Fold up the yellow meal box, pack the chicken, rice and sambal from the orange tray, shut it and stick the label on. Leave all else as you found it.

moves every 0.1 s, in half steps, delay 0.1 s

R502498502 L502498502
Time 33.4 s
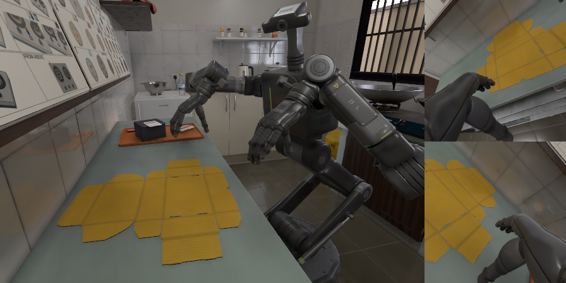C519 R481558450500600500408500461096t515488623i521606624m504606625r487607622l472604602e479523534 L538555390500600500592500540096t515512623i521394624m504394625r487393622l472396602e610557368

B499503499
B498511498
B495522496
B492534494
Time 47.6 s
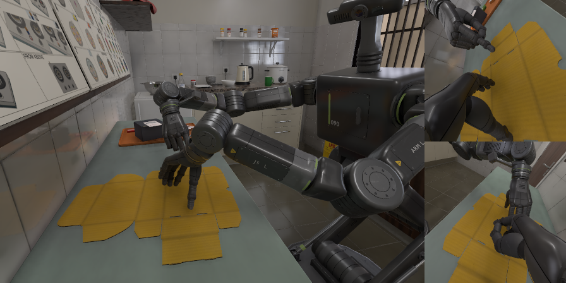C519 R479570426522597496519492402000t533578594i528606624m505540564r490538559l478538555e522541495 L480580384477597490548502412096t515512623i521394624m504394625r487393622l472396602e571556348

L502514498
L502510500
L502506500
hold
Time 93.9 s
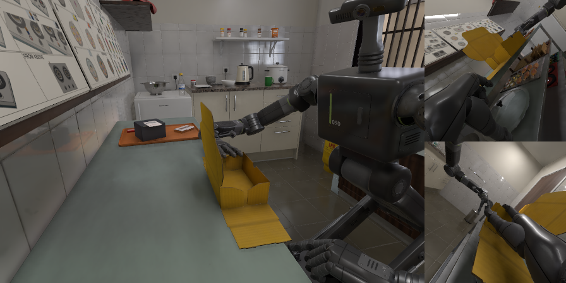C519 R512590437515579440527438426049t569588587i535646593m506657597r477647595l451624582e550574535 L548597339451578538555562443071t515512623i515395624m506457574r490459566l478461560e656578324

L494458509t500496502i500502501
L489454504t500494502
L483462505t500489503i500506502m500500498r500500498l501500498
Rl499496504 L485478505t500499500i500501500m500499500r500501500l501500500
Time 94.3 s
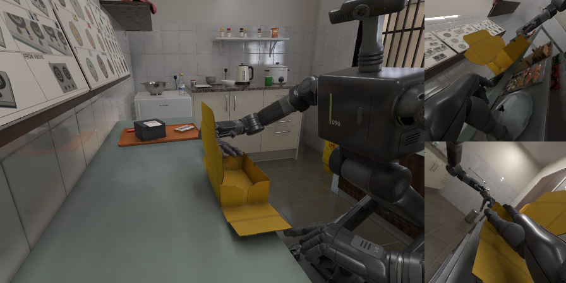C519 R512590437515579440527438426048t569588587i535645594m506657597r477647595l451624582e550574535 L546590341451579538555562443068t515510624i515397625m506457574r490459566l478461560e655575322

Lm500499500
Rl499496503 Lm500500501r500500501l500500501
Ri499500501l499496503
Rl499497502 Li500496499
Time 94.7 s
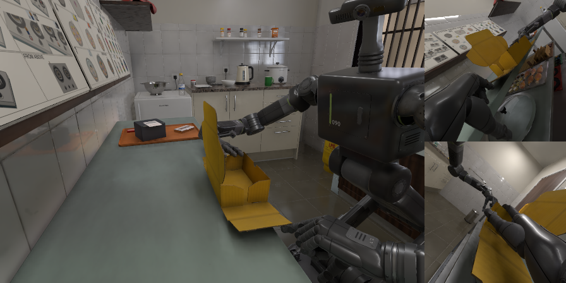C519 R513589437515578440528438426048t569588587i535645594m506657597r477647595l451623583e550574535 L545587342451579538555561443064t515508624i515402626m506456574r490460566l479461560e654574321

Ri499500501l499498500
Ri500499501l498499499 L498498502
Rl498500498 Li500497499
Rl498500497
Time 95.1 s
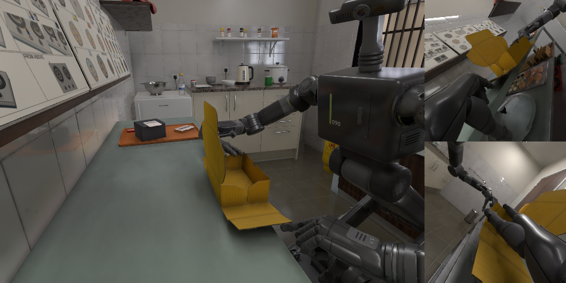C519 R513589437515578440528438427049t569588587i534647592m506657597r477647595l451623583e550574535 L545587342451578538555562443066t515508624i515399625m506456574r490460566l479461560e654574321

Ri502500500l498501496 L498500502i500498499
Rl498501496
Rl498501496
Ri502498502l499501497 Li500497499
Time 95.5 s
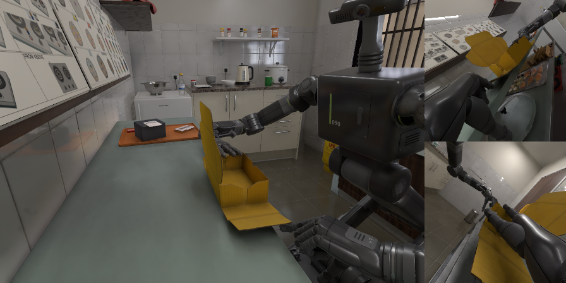C519 R512590437515578440527438426050t569588587i534647592m506657597r477647595l450625580e550574535 L544587342451579538555562443065t515508624i515401626m506456574r490460566l479461560e653574321

Ri501497504l499500497
Ri501497504l499500497 L500494502t500497501i500499500
Rl499500498 L492480511500502500500t500494501i500501500
Ri501497504l500500498 L481464521502504498500t500488502i500507501m500500498r500500498l500500498
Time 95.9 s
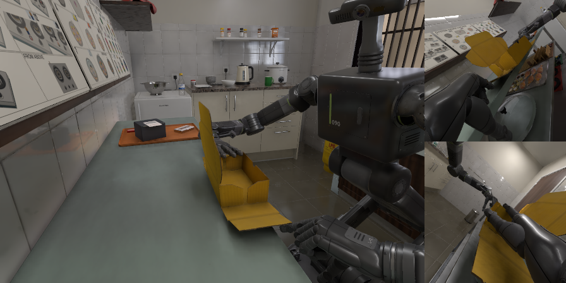C519 R512590437515579440527438426050t569588587i535647591m506657597r477647595l449626578e550574535 L544587342451579538555562443064t515508624i515401626m506456574r490460566l479461560e653574321

Ri501496505l500500498 L477456530506506499500t500476502i500520502m500500497r500500497
Rl500500498 L480456537508510500500t501473501i501524502m500500497l501500497
Rl500500498 L481458541510512500500t502467497i502531499m500500497r500500497l501499497
Rl500500498 L481462541510514500500i502521497m500500497r500500497
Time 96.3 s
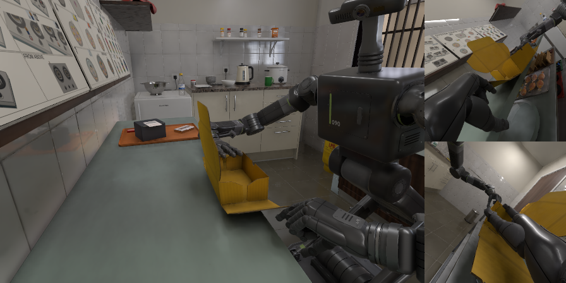C519 R512590437516579440527438426049t569588587i534646593m506657597r477647595l449626577e550574535 L540579348454577543552563443034t515487627i515419628m506456572r490460564l479461558e648573319

Rl500500498 L481466545510516500500t499501499i498497498m500500502r500500502l500500502
Rl500500498 L478470547510518502500t498503500i498499498m500501504r500500502l500501504
Rl500500499 L477472550510520502500t498510501i497491499e445508507
L479476551510522500500t499502500i499499498m500500502r500500502
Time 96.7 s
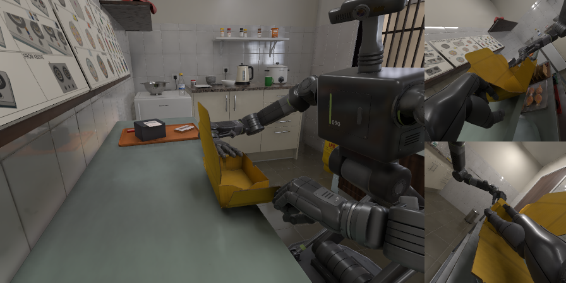C519 R512590437516579440526438426049t569588587i534646593m506657597r477647595l450627577e550574535 L536572357459574554546568442013t516473625i515432626m506457572r490460564l479461558e638575319

Rl500500499 L479480551508520500500t500508500i500492500
L480486549506518501500t500502500i500498501
Ri500498503l500500499 L482490549504518503500t500507500i500493501
Rl500500499 L482492549504518503500t500502500i500497501
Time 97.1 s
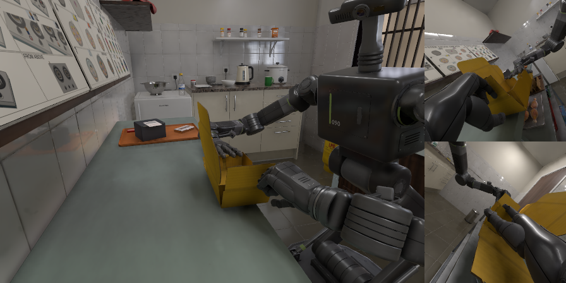C519 R512590437516579440526438426049t569588587i535646593m506657597r477647595l450627577e550574535 L532568367467570563537571440020t515478625i515428625m507457574r490460566l479461560e626577322

Rl500500499 L482496545498518500500t500507500i500490500
Rl500499499 L484498540493518496500t500501500i500496500
Ri501496505 L485502532487518495500t500503500i500492500
L486506528481516494500t500498500i500498500
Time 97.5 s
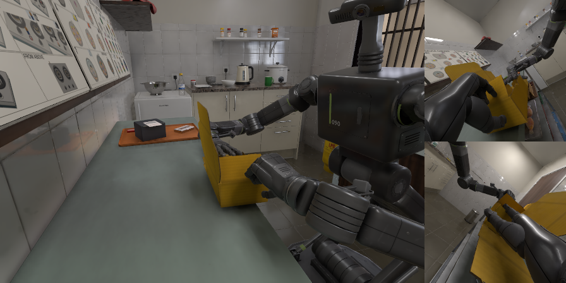C519 R512590437516579440526438426049t569588587i534647592m506657597r477647595l450627577e550574535 L529567376476571566529571435028t515483625i515423625m506457574r490460566l479461560e616577325

L489504522477512493500i500499500
L492502517473510494500t500496500i500502500
Rl500499499 L495502513471508494500t500495500i500505500
Rl500499499 L496504511471508494500i500505500
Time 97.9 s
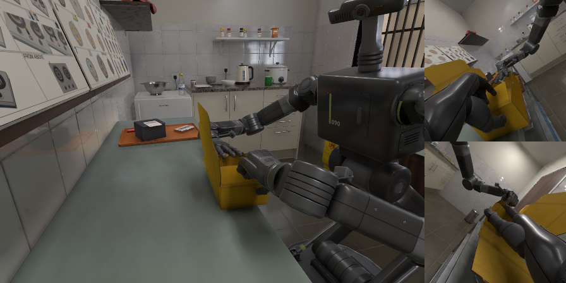C519 R512590437516578440526438426049t569588587i534646594m506657597r477647595l450627577e550574535 L527569381486581556524558422027t515481625i515422625m506457574r490460566l479461560e607573325

Ri502497503l500499499 L496506509473506494500i500505500
Rl500499499 L498506510472506496500t500498500i500502500
Rl500499499 L498508508470504496500t501493498i501507499m500500498r500500499l500499498e475468495
Ri501498502l499499499 L498508508470504496500m500500497r500500497
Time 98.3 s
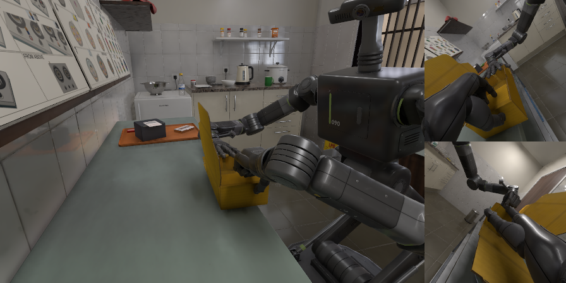C519 R512590437516579440526438426048t569588587i534645594m506657597r477647595l450627577e550574535 L526570382491591539522540411021t515478625i515426625m506457574r490460566l479461560e601567325

Ri501499501l499499499 L497510504471504494500t501492498i501506499m500500497l501500497
Rl499499499 L500512502471504494500t500493499m500500497r500500497l501500497
Rl499499499 L498514500473502494500t499496500i500503500m500500497r500500497
Ri501499501l500499499 L498514500475502495500t499496500i500504500m500500497l500500498
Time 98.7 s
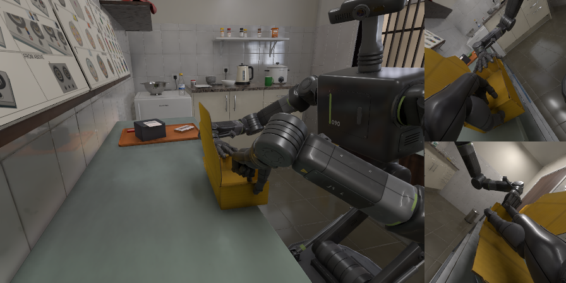C519 R512590437516579440527438426048t569588587i535645594m506657597r477647595l450627577e550574535 L526573382496598519521519404015t516473623i516430625m507457571r490460563l479461557e595561325

R502506500i501500501l500499499 L500510498478502496500r499499499l500499499
Rl500499499 L500504498484500497500t500495499i500504499m500499500
Rl500499499 L500500498488500498500t500495499i500504499m500500502r500499501l500500501
Rl499499499 L500500498488500498500i500504499
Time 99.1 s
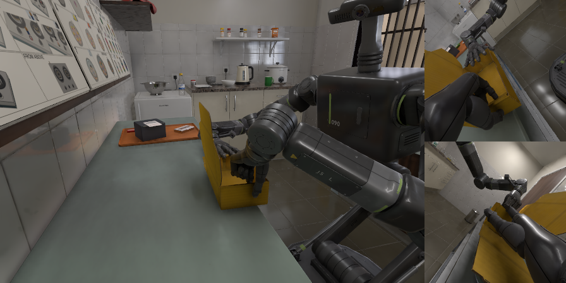C519 R512590437516579440527438426049t569588587i535647592m506657597r477647595l450627578e550574535 L525575381499600504520504402010t515470623i516433625m507457568r490460561l479460555e592557326

Rl499500499 L500500498488500498500t500496499i500505499
Ri500497504 L501502496488500498500t501495499i501506499
L501502496488500498500t501495499i501507499
Ri500497504l500500498 L501500496488500498500t500494499i501507498
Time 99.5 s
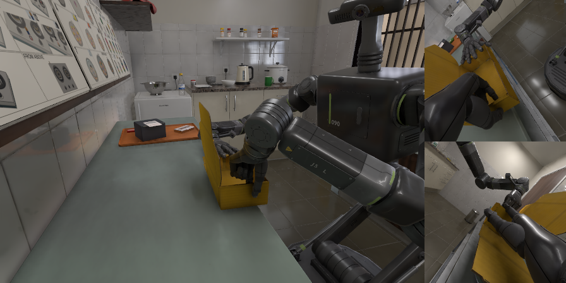C519 R512590437516579440527438426050t569588587i535647592m506657597r477647595l450626578e550574535 L525575380501600495520495402006t515467623i516435624m507457570r490459562l479460556e590555326

Ri500497504l500500498 L503500496488500498500t500494499i501508498m500499499
Rl500500498 L502500498492500498500t500493499i501509498
Rl499500498 L503498496504500503500t501493498i501510497r499500499l500500499
Rl499500498 L501496494515500505500t501491497i501512496m500500499
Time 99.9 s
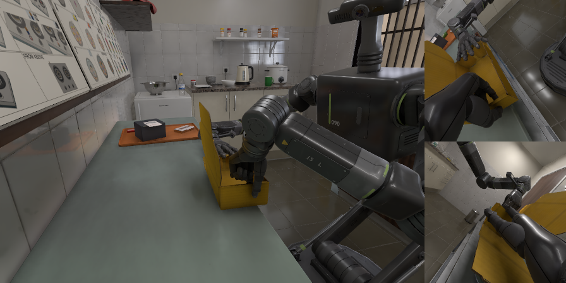C519 R512590437516579440527438426049t569588587i534646593m506657597r477647595l450627578e550574535 L525576379503599488520488403002t515464623i516438624m507456569r490459562l479460556e588554327

Rl499500498 L503494495522500504500t501489497i501513496
Rl499500499 L503494495524500505500t501489496i502514495
L501494494525500505500t502488496i503515495m500500499r500499499
Ri501497504 L501494496525500505500t502487496i503517494l501499499
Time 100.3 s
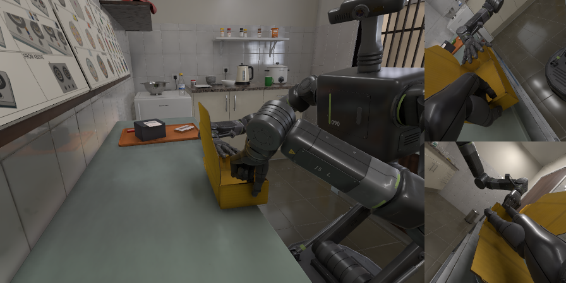C519 R512590437516579440527438426049t569588587i534646593m506657597r477647595l450627577e550574535 L525575379500600501520501402000t515462622i516439624m507456568r490459561l478460555e592557325

L503492496524500505500t502487495i503518493
L503494496522500504500t501486495i502518493m500500499r500500499
Rl500500499 L502496498516500503500t501485494l500500499
Ri501496505l500500498 Lt502484494i503516493r500500499
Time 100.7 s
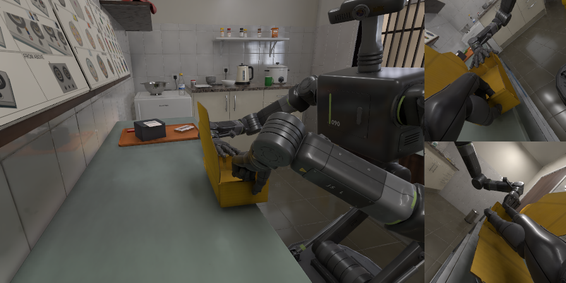C519 R512590437516578440527438426049t569588587i534647592m506657597r477647595l449626578e550574535 L525574379496598518520518404000t516459622i516443623m507456567r490458560l479459554e596561324

Rl500500498 Lt502483493i503518492m500500499
Rl500500498 Lt502482492i504520491r500499499
Rl500500498 Lt502480492i504521491
Rl500500498 Lt503479491i505522490l500500499
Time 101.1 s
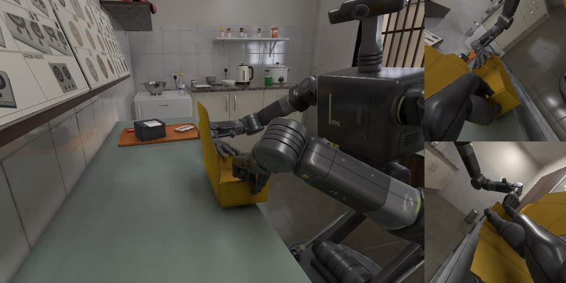C519 R512590437516578440526438426049t569588587i534646594m506657597r477647595l450627578e550574535 L525574379496598520520521404000t516459622i516443624m507456566r490458559l478459553e597561324

Rl500500498 L502498502t503478490i505523489m500500499r500500499
Ri501497503l500500498 L504498503t503477489i505525487l500499499
Rl500500498
Rl500500498 Lt503475488i505526486m500499499r500499499
Rl500499499 Lt504474487i506527485
Ri501499501l500499499
Rl500499499 L502500502494500499500t503477489i504524488m500500499r500500499l500500499
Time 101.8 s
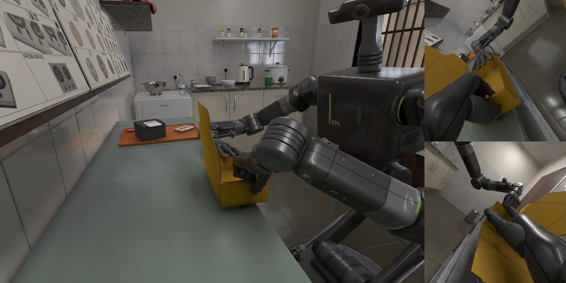C519 R512590437516579440527438426048t569588587i534644595m506657597r477647595l450627577e550574535 L526574379496598520520521404000t516459622i517443624m507455564r490457557l478459552e597561324

Rl500499499 L501504504486500497500t502483493i503519492
Ri500499501l500499499 L501506504480500496500t502487495i503515494m500500498
Ri500500501l500499499 L499508504478500496500t501490496i502512495r500499499
Rl499499499 L499510504478500496500t502491497i502510496
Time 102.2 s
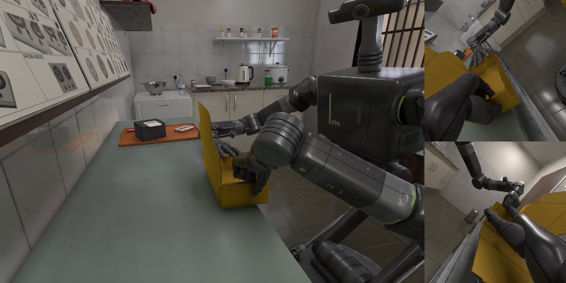C519 R512590437516579440527438426048t569588587i535645594m506657597r477647595l450627577e550574535 L526575379498599512520513403000t516459623i516444624m507455563r490457557l478459551e595560325

Rl499499500 L501510504478500496500t501492497i501508497
Rl499499499 L502512502482500496500t501493498i501506498
Rl500499499 L502510502490500498500
Ri501497504l500500499 Lt501494498i501505498
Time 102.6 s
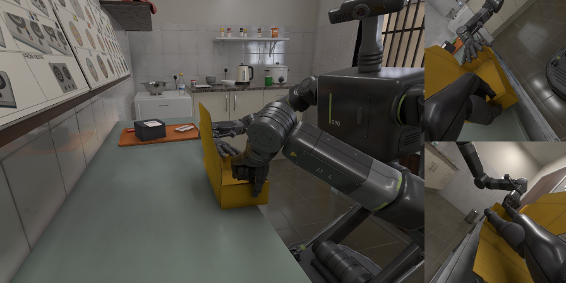C519 R512590437516579440527438426050t569588587i534647591m506657597r477647595l450626578e550574535 L526576379500600498520498402000t516461623i517444624m507455562r490457556l478459551e591557326

Rl500500499
Ri501496504l500500499 Li500504499
Ri501496505
Rl499500498
